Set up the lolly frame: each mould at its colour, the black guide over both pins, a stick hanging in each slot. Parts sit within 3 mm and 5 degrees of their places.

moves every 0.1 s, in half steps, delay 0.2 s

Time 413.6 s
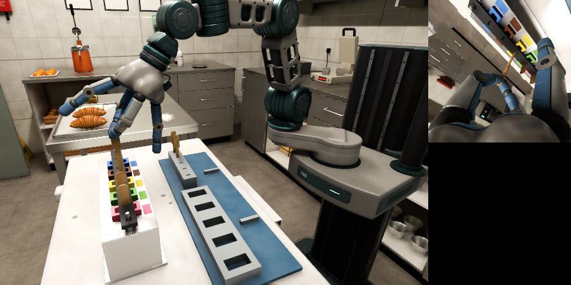C524 R445551372447582478539500408000t500493657i602500654m500509657r403500655e537494429

R500500502500500502500i497500501m500485491
R500500500
Ri497500501
hold
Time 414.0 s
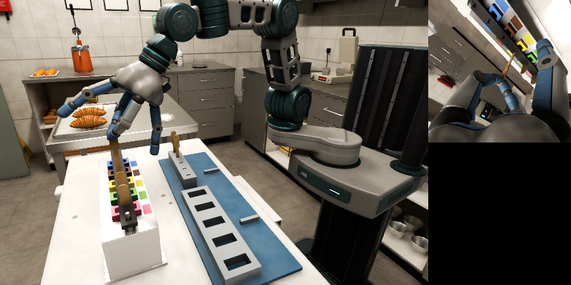C524 R444551372447581478539500408000t500492657i599500655m500509657r403500656e537494429

R502500500
R502502502
R502504502
R500506500
R500506498
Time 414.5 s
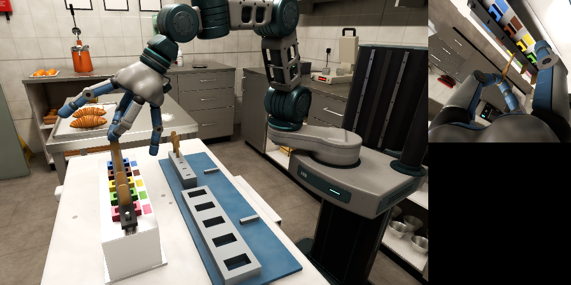C524 R445552372447581478539501408000t500492657i597500656m500509657r403500656e537494429

R500508500
hold
hold
hold
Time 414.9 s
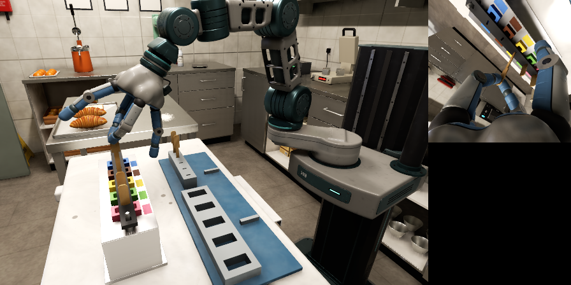C524 R445553372446581478539501408000t500492657i597500656m500509657r403500656e537494429

R502520500
R502540500
R500558500
R500564500500498500500
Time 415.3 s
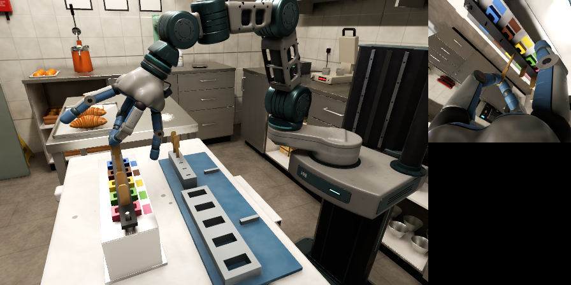C524 R445557372447581478539501408000t500492657i597500656m500509657r403500656e537494429

R500558500
R500542500
R500524500
hold
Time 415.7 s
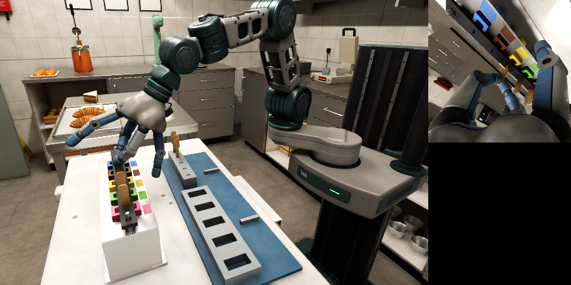C524 R445569372447581477540501408000t500492657i597500656m500509657r403500656e535496428

hold
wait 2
Rt500504498m500492496
Rt500501500m500499500
Rt500498500m500502500
